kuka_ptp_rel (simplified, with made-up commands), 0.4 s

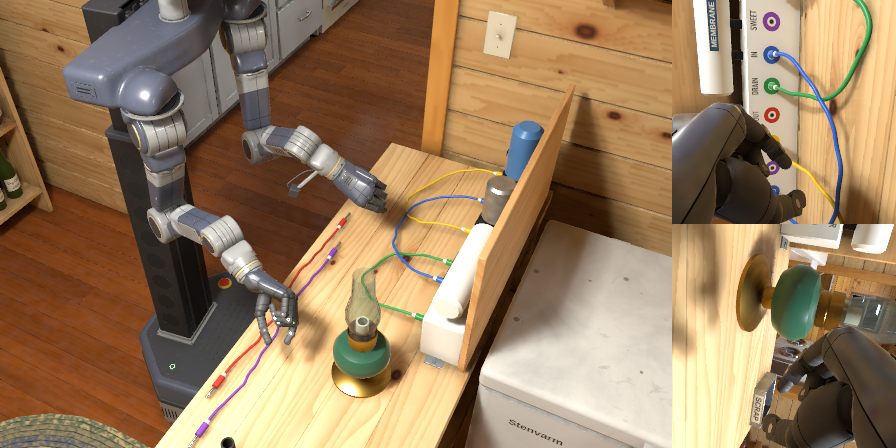R joints 36 -5 -4 120 5 -52 -74, 430 -440 101, 29 -78 -56, 94 35 0, 11, tips 15 28 124, 15 66 125, 7 44 74, -10 40 66, -22 39 59. L joints -47 19 5 100 -39 -74 -18, 503 8 104, 48 51 -71, -77 64 -5, 12, tips 15 -28 125, 15 -66 126, 7 -44 75, -10 -40 66, -21 -39 59. Torso joints 582. Base. Camera 841 -1230 1235, -25 69 -68, 94 33 -1

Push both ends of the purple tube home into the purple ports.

R: PTP_REL {A1 6.80, A2 4.82, A3 8.47, A4 -6.08, A5 3.12, A6 -0.74, A7 0.01}
R: GRIP(11.8)
L: PTP_REL {A1 -10.13, A2 7.25, A3 -2.71, A4 -10.71, A5 -9.89, A6 -15.77, A7 23.85}
